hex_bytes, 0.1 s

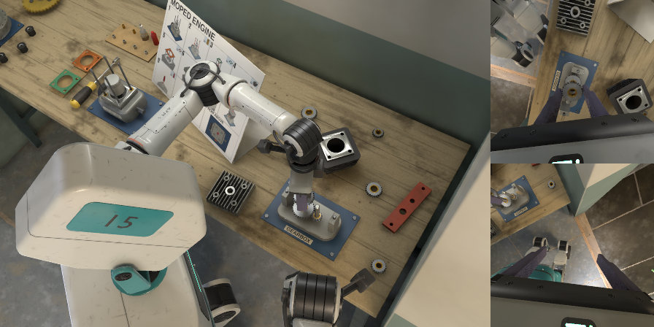R 20 911 171, 0 100 0, 35 0 -93, 128. L 23 1083 534, 0 100 0, 16 0 99, 53. Base. Camera 1202, -9 86 50, 99 11 0

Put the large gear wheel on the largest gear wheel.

80080080080080080000080A808818800800800AA2800800800
